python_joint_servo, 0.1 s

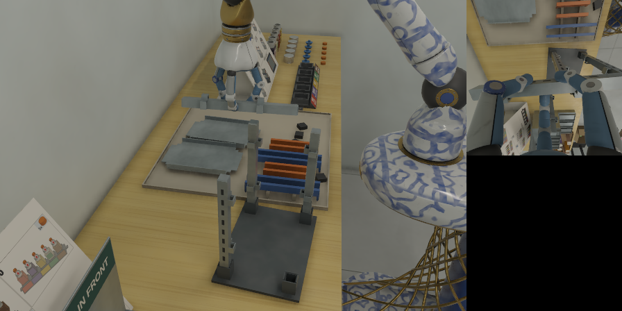R joints 10 37 55 72 -30 85 -106, 539 191 309, 1 0 -100, -84 54 -1, 33, tips 0 -30 147, 29 11 147, -11 7 142. Torso joints 590. Base. Camera 367 1050 749, 17 -82 -55, -98 -20 0
arm.servo_j([0.178, 0.641, 0.953, 1.265, -0.518, 1.476, -1.852])
arm.gripper.move(0.033)
arm.move_thumb(0.000, -0.030, 0.147)
arm.move_index(0.029, 0.011, 0.147)
arm.move_middle(-0.011, 0.007, 0.142)
torso.move(0.590)
base.move(0.000, 0.000, 0.000)

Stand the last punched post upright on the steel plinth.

arm.servo_j([0.069, 0.613, 0.937, 1.266, -0.484, 1.484, -1.655])
arm.gripper.move(0.019)
arm.move_thumb(0.000, -0.027, 0.147)
arm.move_index(0.023, 0.014, 0.146)
arm.move_middle(0.004, -0.002, 0.132)
